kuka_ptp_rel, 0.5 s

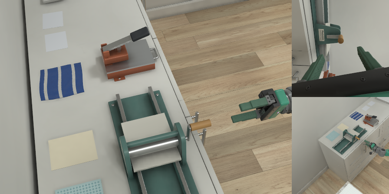R joints 25 -8 -79 112 -83 -54 139, 409 315 922, 100 0 0, 0 28 96, 80. Torso joints 199. Camera 781 843 1741, -13 -62 -77, -97 25 -5

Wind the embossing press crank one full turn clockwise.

END
